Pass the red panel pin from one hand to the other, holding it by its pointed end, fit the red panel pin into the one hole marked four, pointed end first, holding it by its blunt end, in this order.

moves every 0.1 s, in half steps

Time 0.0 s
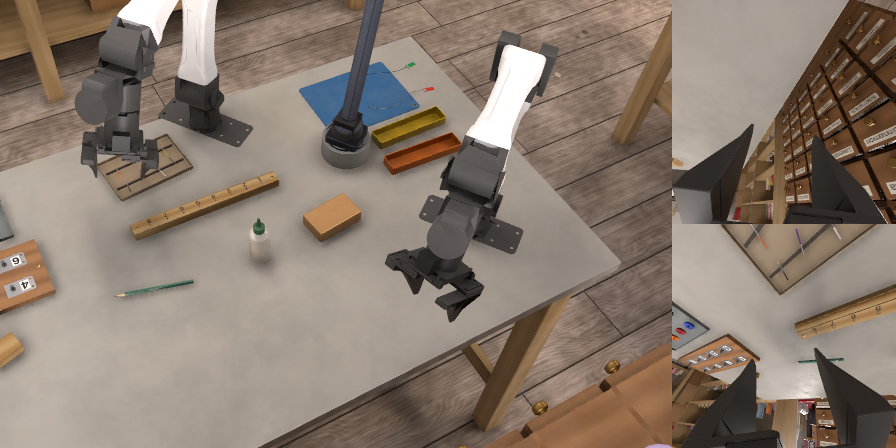C553 R413768477485590459597521511075 L551768412476592468571494430075

R500500500500500500460 L500500500500500500460
R501504508501496498460 L496498509500502500460
R503508525504492495460 L489494522499504502460
R503516550506484492467 L477486540498508503468
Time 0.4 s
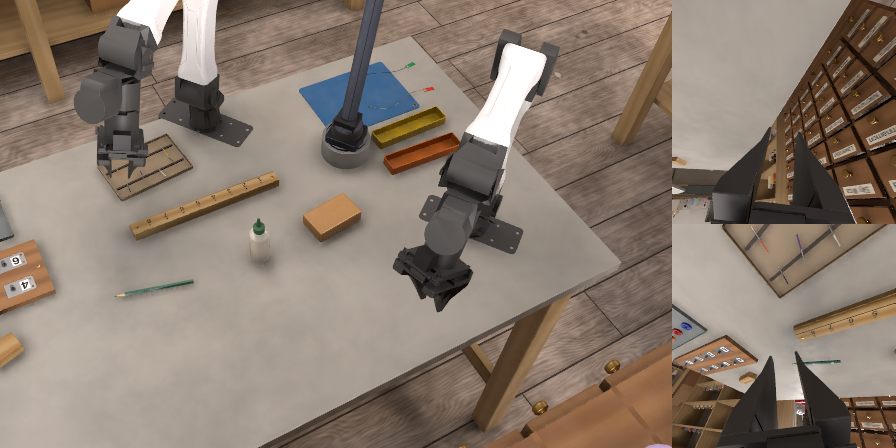C553 R413769479487590459597520513028 L550767413475591468570494429033

R499522574509476492500 L464476558496512505500
R498528592511470488500 L451470571494518505500
R499530597511466486500 L445468579492520507500
R497532596511466486500 L440464585490520507500
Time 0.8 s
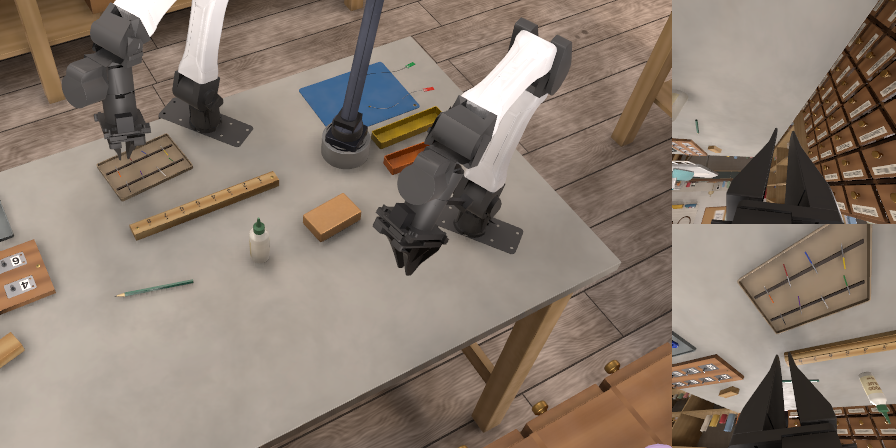C553 R411773494500593464594512532012 L540761424466588466561494421018

R499536590510468487500 L439458587488520509500
R504542571507474488500 L442458584488520509500
R506546542504482491500 L451458571491518508500
R508540519502490494500 L463460555492514507500
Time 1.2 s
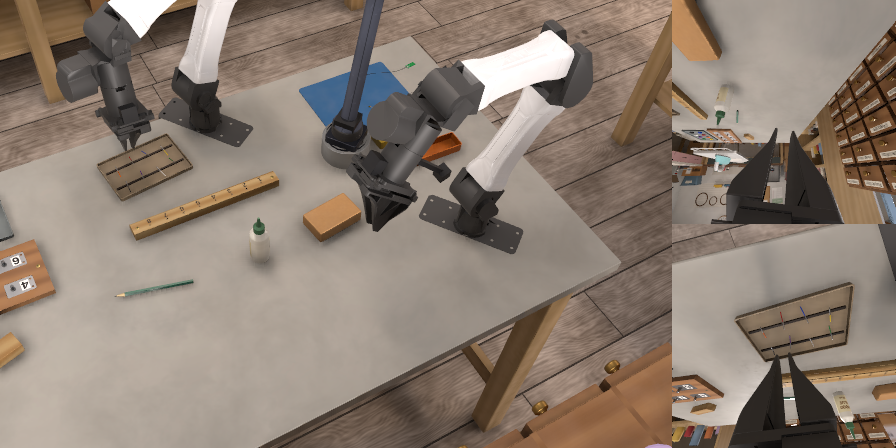C553 R410781508511595470587505549012 L527754440455583467548492413018

R508534506 L474466541494508505500
R507522500501500496500 L487478523495502504500
L497486510
hold
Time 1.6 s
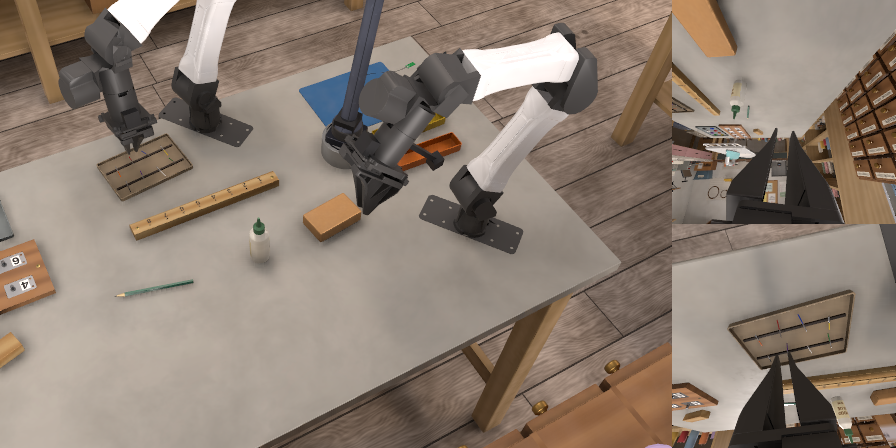C553 R411784509513595471586503550012 L523751445451581467544490411018

R502506497
hold
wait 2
R504510498500498500500
R504518498500496500500
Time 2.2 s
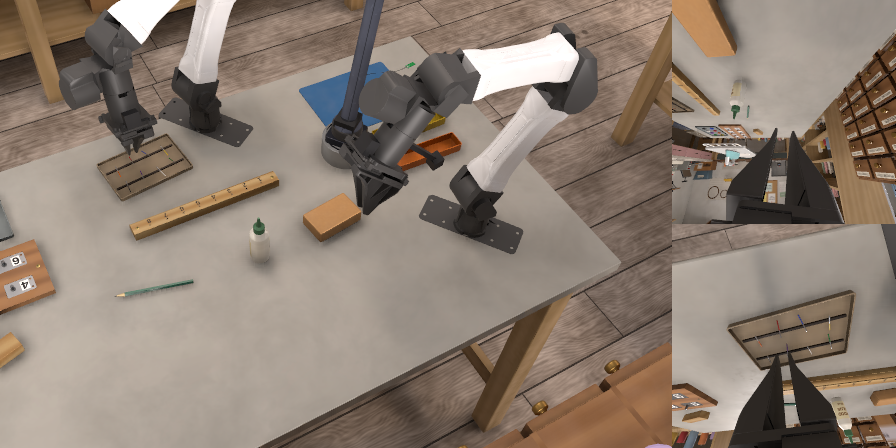C553 R411785509513595472586503551012 L523751445451581467544490411018

R501528498500494500500
R498534499500492500500
R498536499500496500500
R500534500498502499500
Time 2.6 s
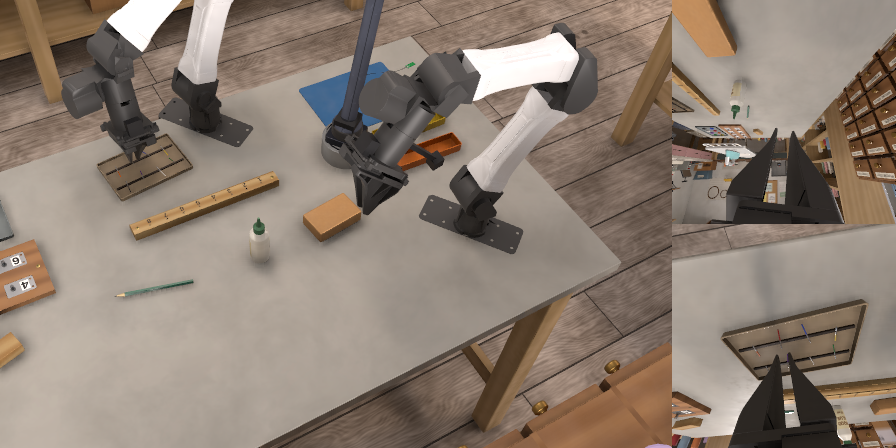C553 R411791509514595472585503553012 L523751445451581467544490411018

R500526500498506499500
R500520500498510499500
R501514498498510499500
R503512500498508499500
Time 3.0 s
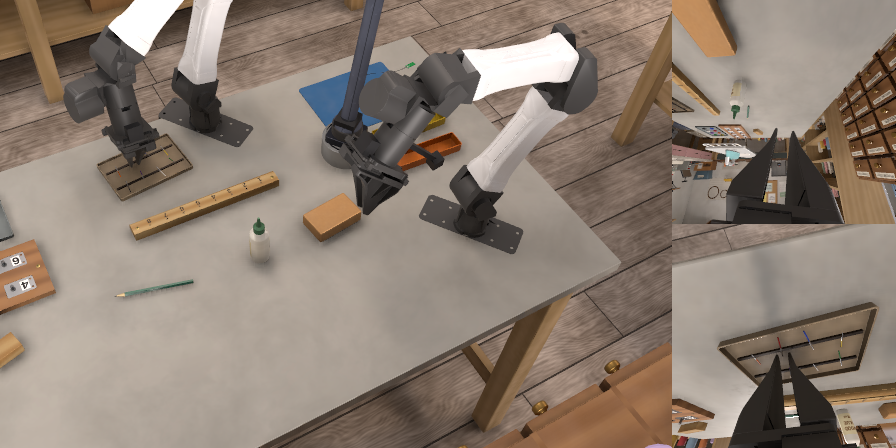C553 R411793508512595470587504549012 L523751445451581467544490411018

hold
hold
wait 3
R498500499
R496498499500500500494
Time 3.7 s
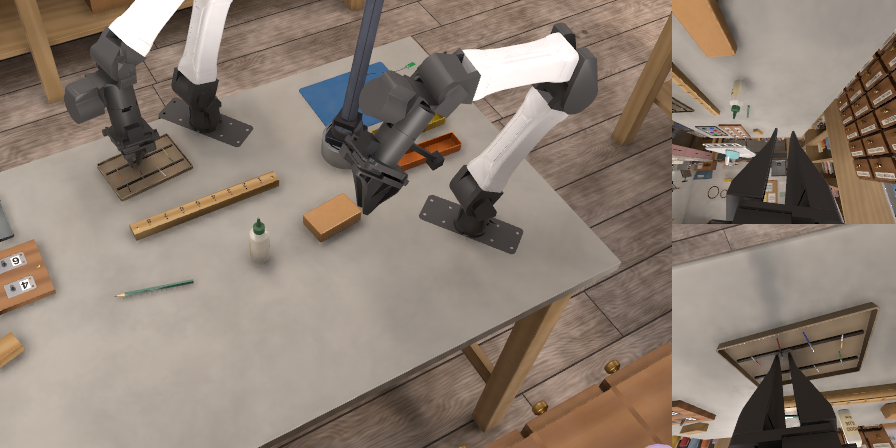C553 R411794509512595470588504548012 L523751445451581467544490411018

R496496499
hold
hold
R497496498499500502495 L503490502
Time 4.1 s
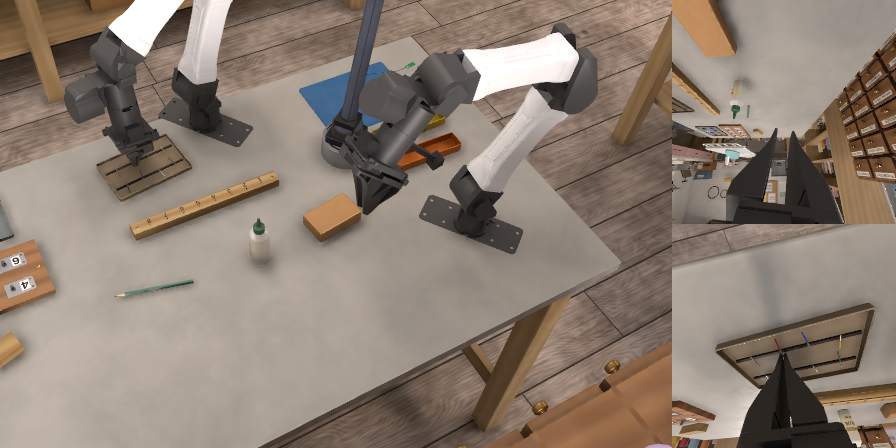C553 R411794509512595471587504548000 L523751445451581467544490411018

hold
hold
R496496499
hold
hold
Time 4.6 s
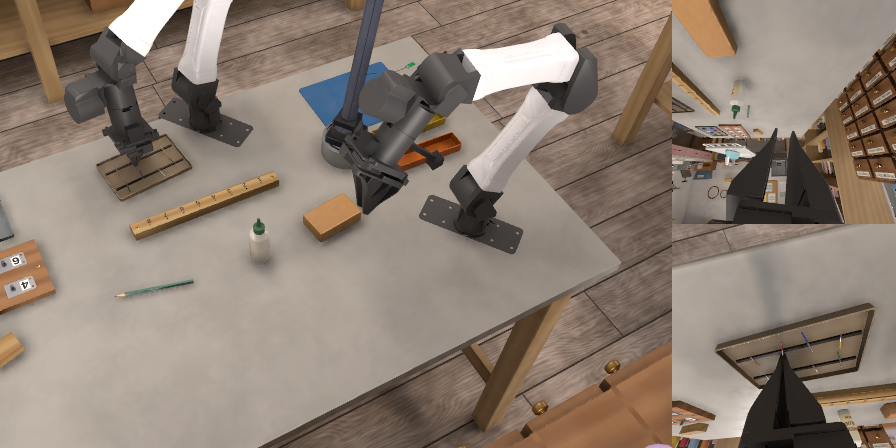C553 R411794509512595471587504548000 L523751446451581467544490411018

R496490499
R496484499
R494476498
R495472496
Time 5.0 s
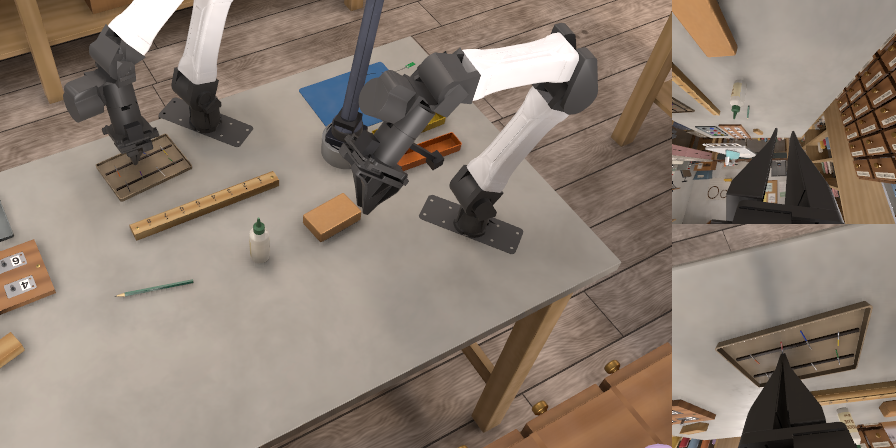C553 R411792509513595471588503548000 L523751446451581467544490411018

R495474496
R498480499
R498486499
hold
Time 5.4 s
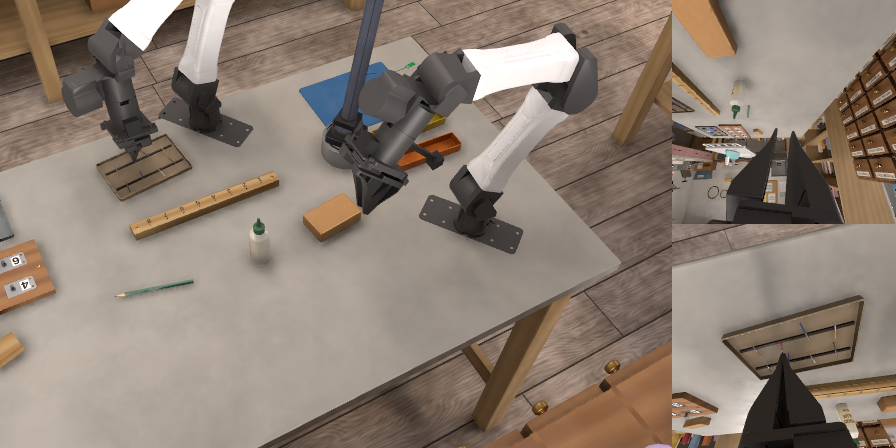C553 R411789509512595471587504548000 L523751446451581467544490411018

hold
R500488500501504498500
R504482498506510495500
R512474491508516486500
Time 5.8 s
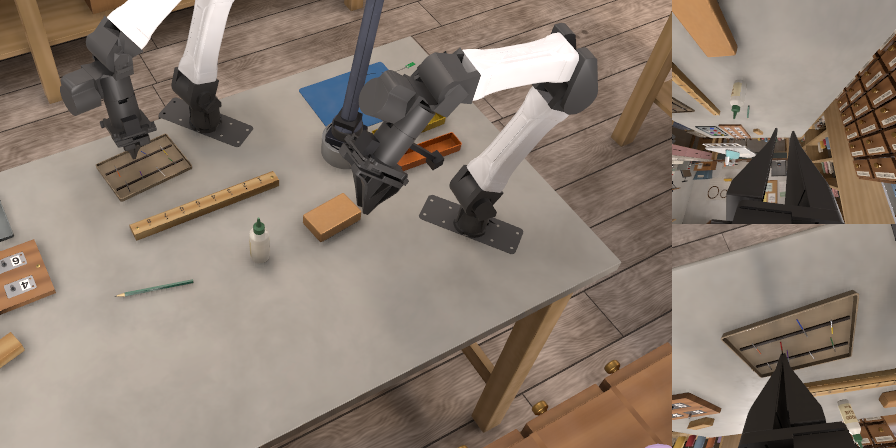C553 R412788508513595472589501545000 L523751446451581467544490411018

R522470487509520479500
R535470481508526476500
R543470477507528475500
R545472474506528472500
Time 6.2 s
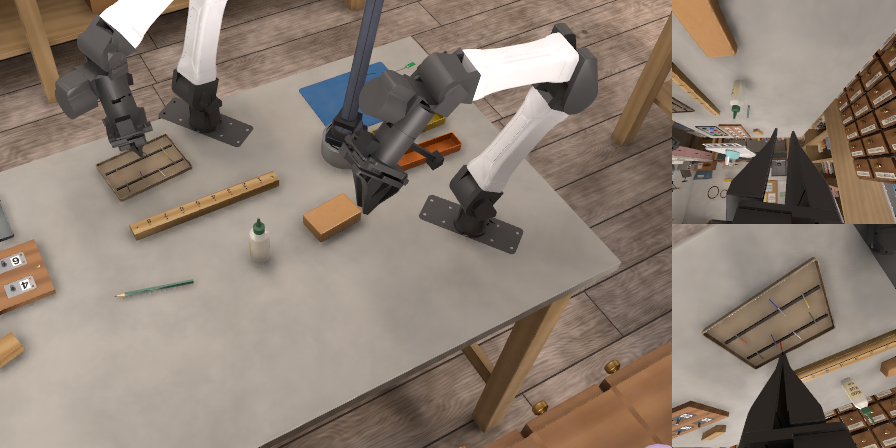C553 R418782505523594473595485529000 L523751446451581467544490411018

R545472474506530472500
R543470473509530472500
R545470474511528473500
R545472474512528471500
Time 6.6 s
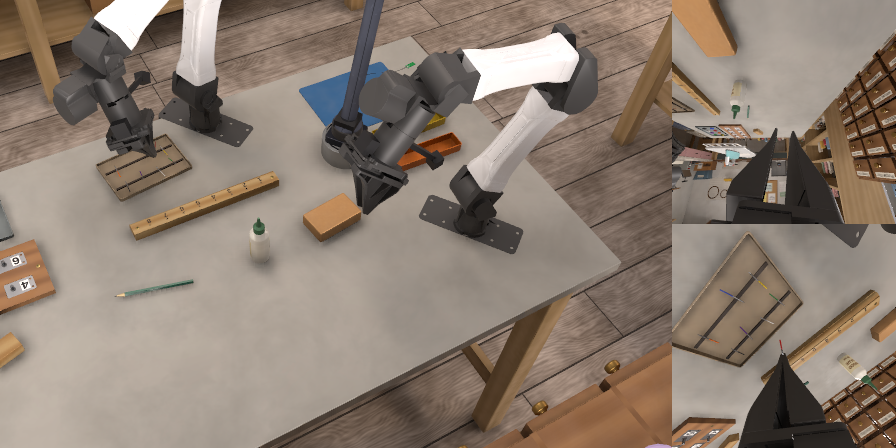C553 R426777500534590473594467508000 L523751446451581467544490411018

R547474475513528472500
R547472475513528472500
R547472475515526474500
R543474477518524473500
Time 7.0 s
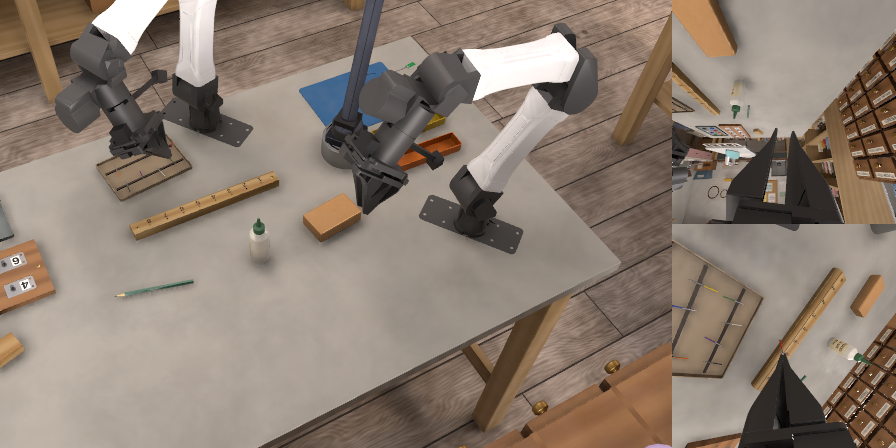C553 R435773496544586474587452488000 L523751446451581467544490411018

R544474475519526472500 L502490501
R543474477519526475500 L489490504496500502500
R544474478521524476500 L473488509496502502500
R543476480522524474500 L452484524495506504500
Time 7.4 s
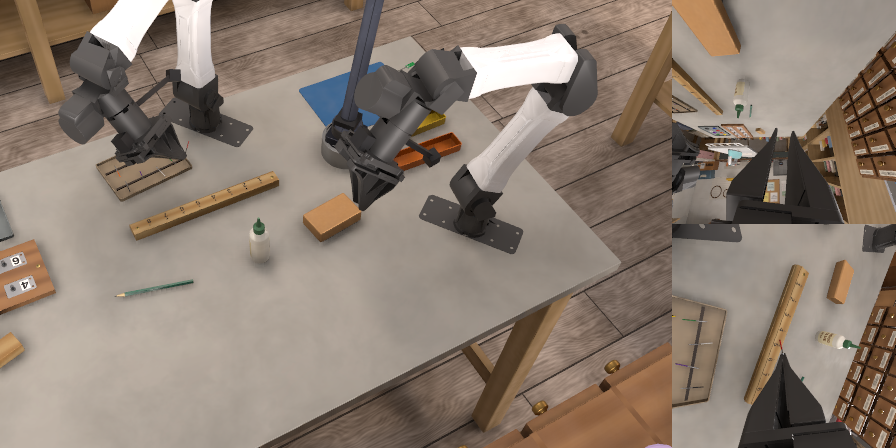C553 R442769492552582477576443469000 L521750447451581467543489410018

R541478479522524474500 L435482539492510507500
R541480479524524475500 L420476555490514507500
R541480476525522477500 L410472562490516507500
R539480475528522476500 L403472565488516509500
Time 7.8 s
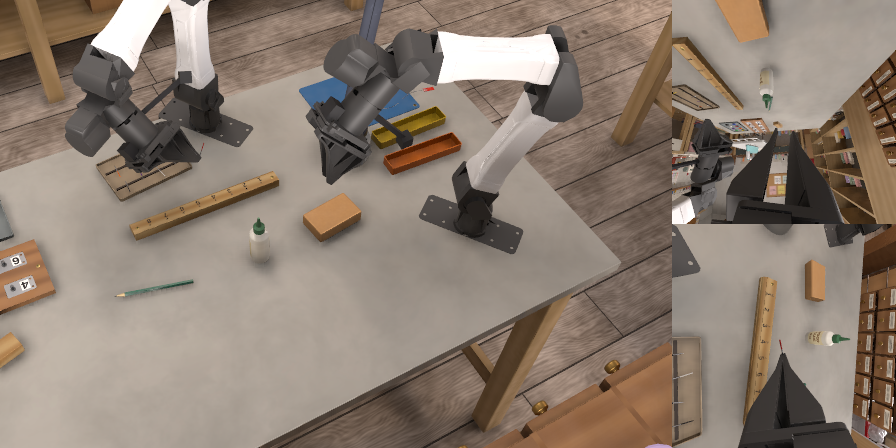C553 R449766488561577480560439449000 L508747457446578468534485407018

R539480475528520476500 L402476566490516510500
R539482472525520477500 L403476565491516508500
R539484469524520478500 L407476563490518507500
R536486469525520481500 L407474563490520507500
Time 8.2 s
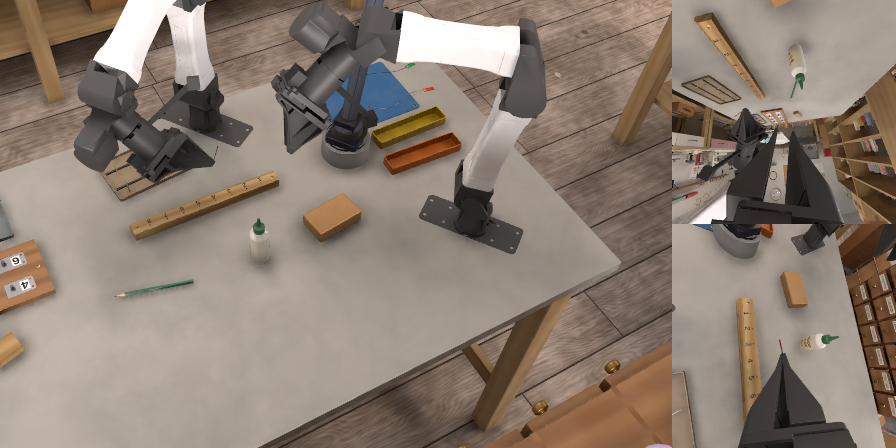C553 R457763483570570484541443429000 L490743471439574470522479405018

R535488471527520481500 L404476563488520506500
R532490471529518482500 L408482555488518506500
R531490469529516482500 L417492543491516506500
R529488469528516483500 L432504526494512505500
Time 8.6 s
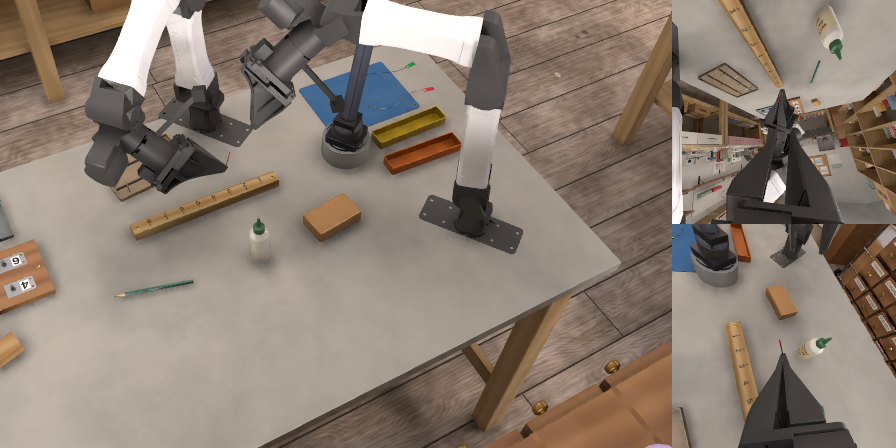C553 R463762479575565489528453416000 L476741480435571473512475404018

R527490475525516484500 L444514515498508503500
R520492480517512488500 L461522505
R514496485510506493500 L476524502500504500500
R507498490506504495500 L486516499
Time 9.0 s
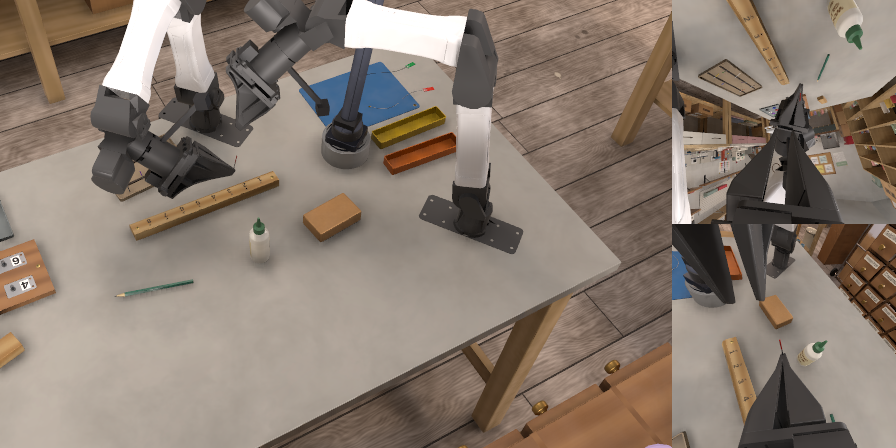C553 R467760476579560491517464408000 L469744482433570474510474404018

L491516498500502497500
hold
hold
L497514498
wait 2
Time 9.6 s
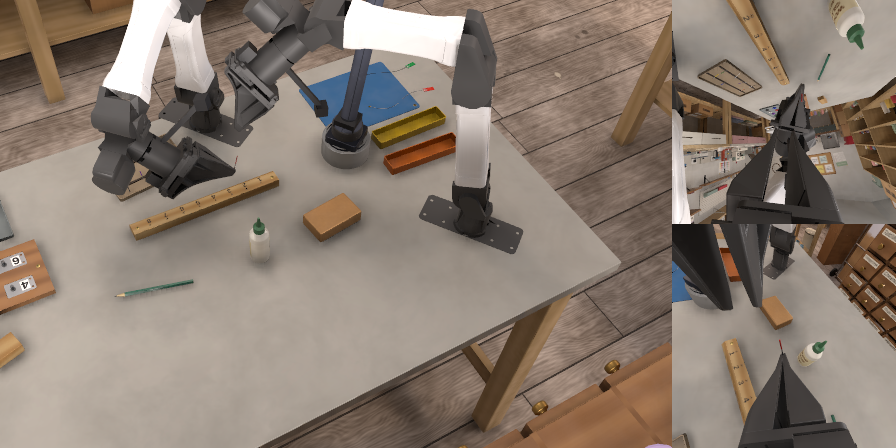C553 R467760476579560491517464408000 L469745481434570474510474404018

hold
R501500496 L499510494500500500500
R502500497500500500500 L500510490499500502500
R502500497 L503518482499498504500
L505520474
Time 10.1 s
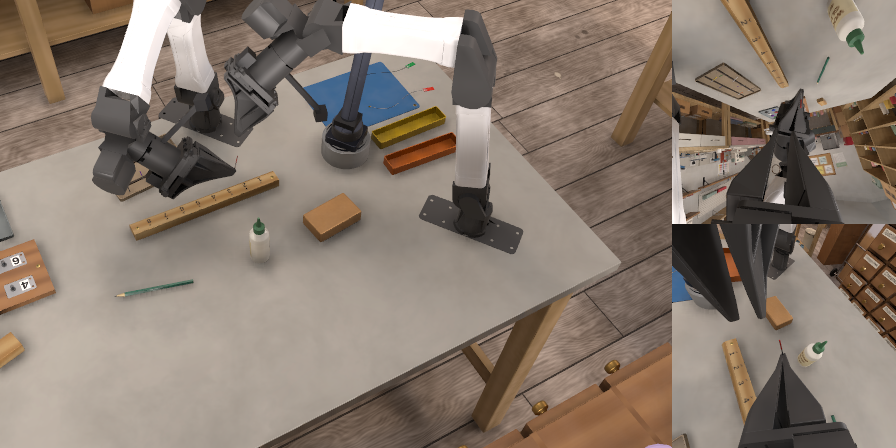C553 R467760476579560491517464408000 L469748480434570473511473404018

L505520466500496507500
L501516468498496509500
L501522476498496506500
L499526482499496502500
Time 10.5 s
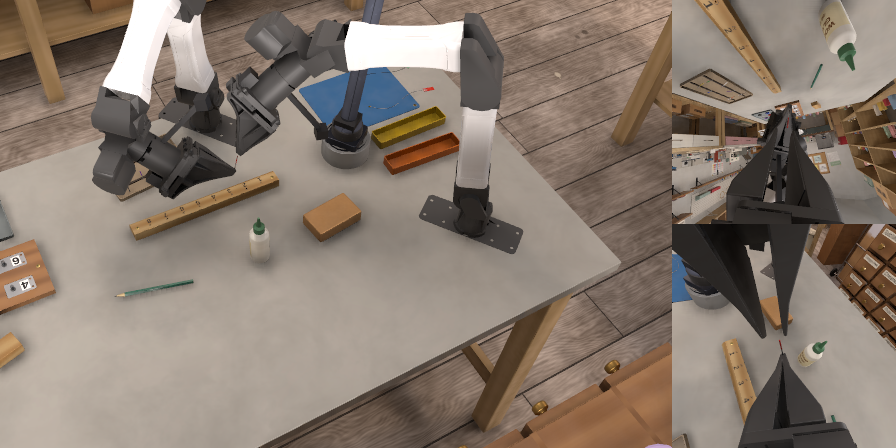C553 R467760476579560491517464408000 L469754475434569471514473405018

L498524486
L494518488500498503500
L494516491
L496512495500498500500
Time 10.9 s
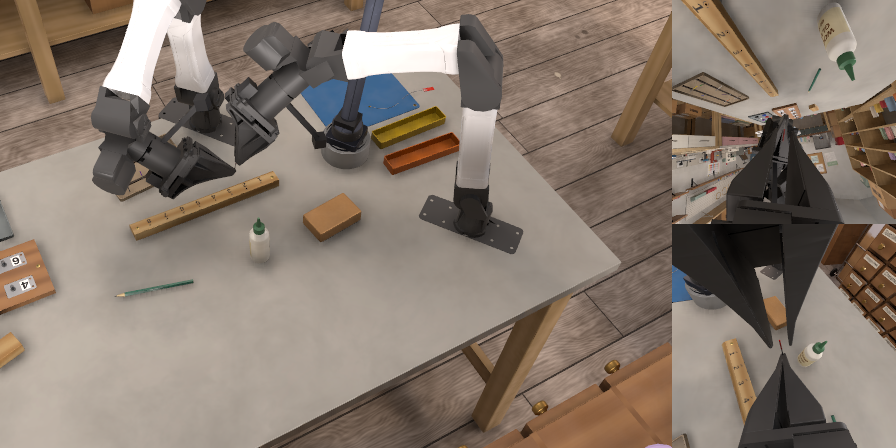C553 R467760476579560491517464408000 L469757473434568470516473405018

hold
hold
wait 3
L497508498500500500489
L498508499500500500482
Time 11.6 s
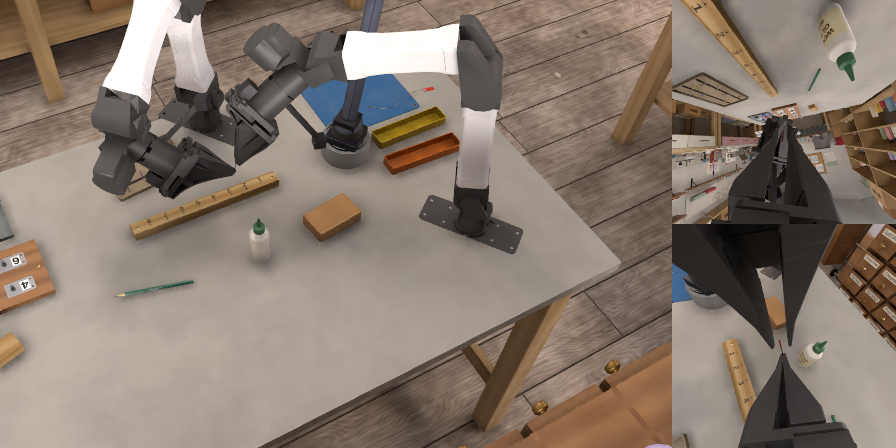C553 R467760476579560491517464408000 L469757473434568470516473405005

L498508499
hold
hold
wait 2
R500500497500500500516
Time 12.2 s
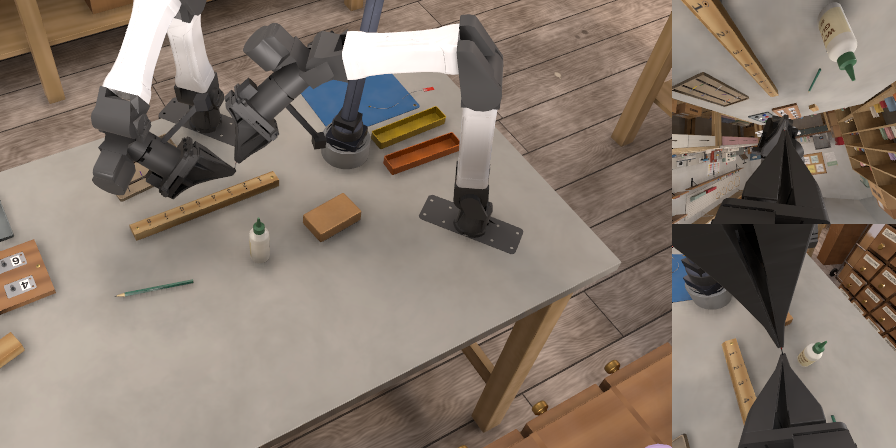C553 R467760476579560491517464408000 L469757473433568470516473405000

hold
hold
hold
R497502498
R490502500502500501500
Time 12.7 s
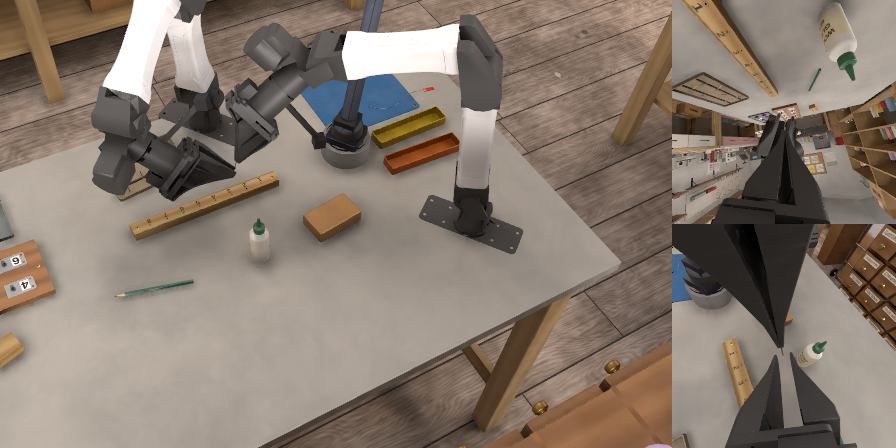C553 R467760476579560491517464408016 L469757473433568470516473405000

R481504508499500504500 L500500500
R471506521497502510500 L502486501500498503500
R466510535491504518500 L500486503503500500500
R466514552487506528500 L497496508508502493500
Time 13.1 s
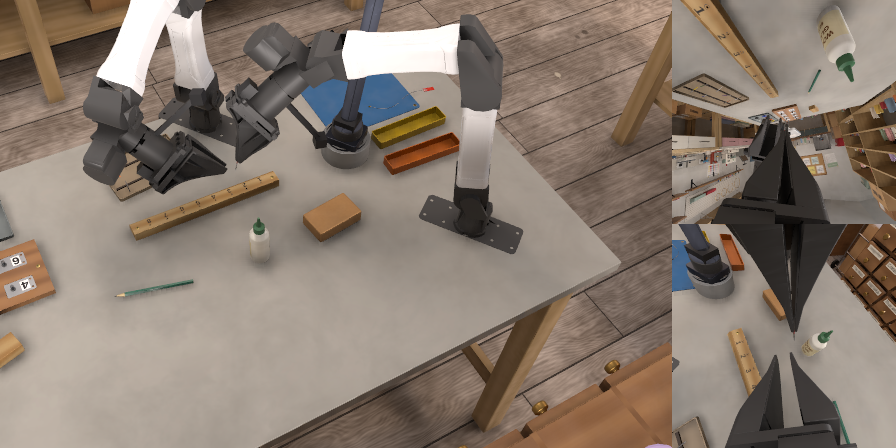C553 R461762480574566487518463409016 L469757474435570471515474405000

R464518561482508534500 L486512512516504489500
R462522564482508537500 L478530513522506484500
R463524565483510535500 L477546510526506479500
R466526567486510535500 L479556511528508476500
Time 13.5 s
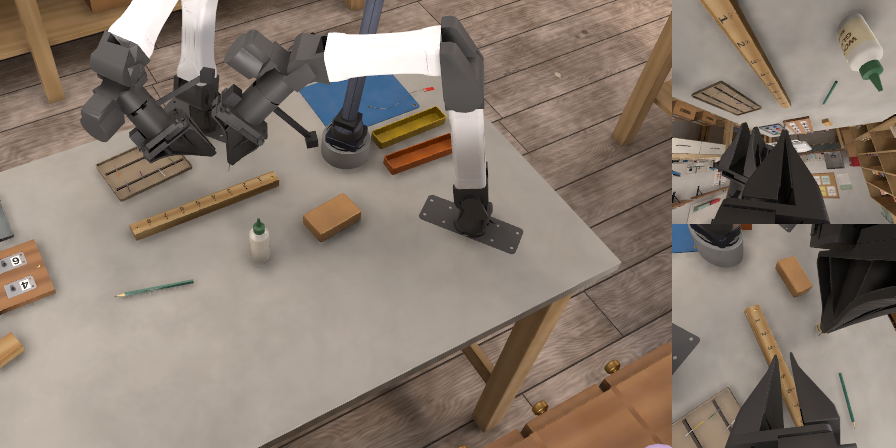C553 R455765491558578476521458412016 L466761476440578482509484402000

R466526567486508535500 L480558510528510476500
R466526565485508536500 L479558511526510479500
R467524563486508535500 L476554509522508484500
R470522560487508530500 L471552505514506491500
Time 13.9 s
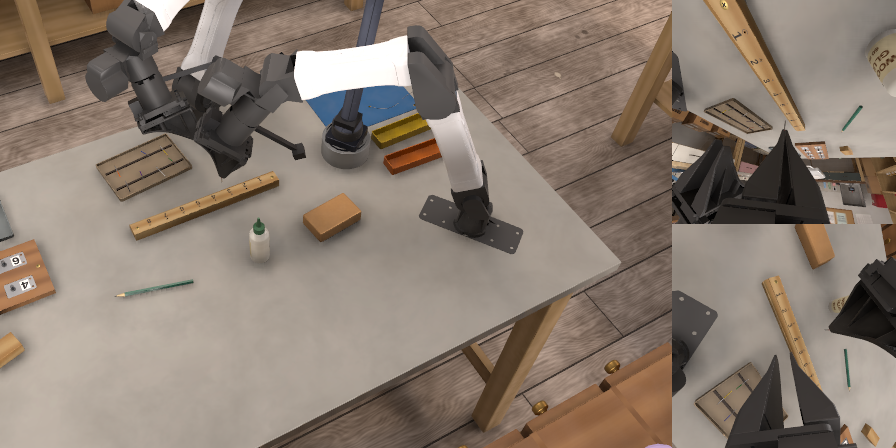C553 R447769505534586463526453416016 L461773479451587500502501400000

R477518550491508521500 L474544501508504496500
R485514539496506515500 L486538499505502496500
R495510526498502509500 L491528498502502497500
hold
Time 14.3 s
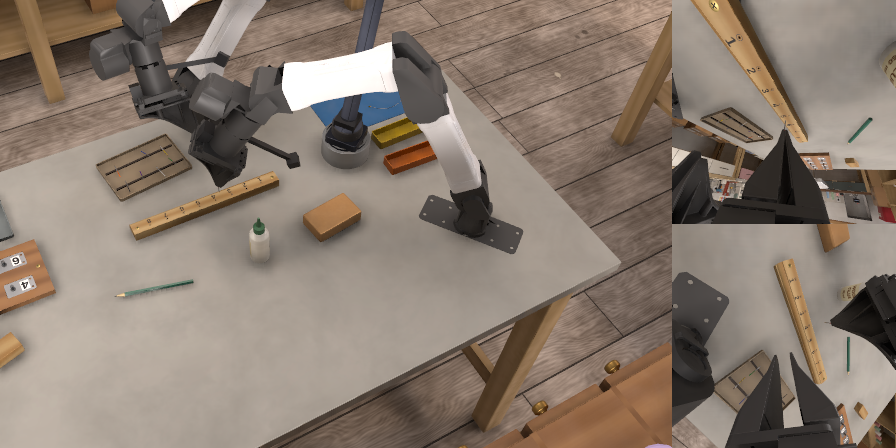C553 R444771510525587458528452417016 L460779479453588503501504400000

R503506510
L491510498
R504504508503500500500
hold
